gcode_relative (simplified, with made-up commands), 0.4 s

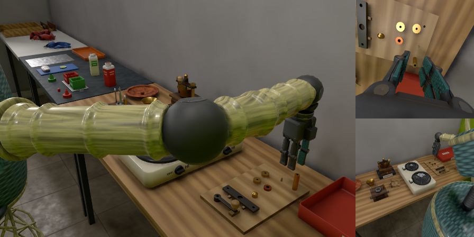R 821 -602 119, 0 1 -100, 99 -10 0, 34. Base. Camera 22 -1004 667, 57 69 -44, 77 -64 -1

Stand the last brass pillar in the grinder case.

G91 G1 X3.9 Y-18.2 Z-12.3
